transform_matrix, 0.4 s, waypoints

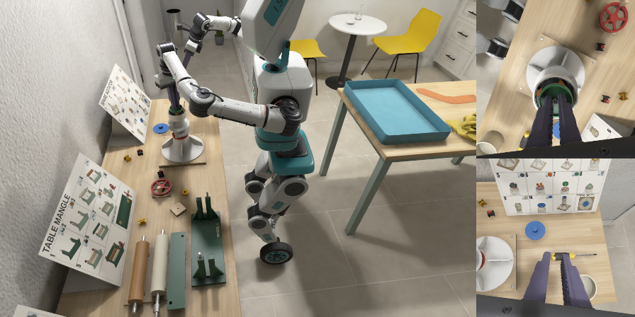R 480 -301 1109, 44 -6 -90, -14 -99 0, 19. L 496 -44 1056, 0 0 -100, 79 61 0, 10. Base. Camera 269 1071 1791, -4 -72 -69, -100 5 1
right matrix: 0.889 -0.138 0.437 0.480 -0.124 -0.990 -0.060 -0.301 0.441 -0.001 -0.897 1.109; gripper: 0.019
left matrix: -0.614 0.790 0.001 0.496 0.790 0.614 -0.002 -0.044 -0.002 0.000 -1.000 1.056; gripper: 0.010
base: 0.000 0.000 0.000

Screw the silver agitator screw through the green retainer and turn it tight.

left gripper: 0.025
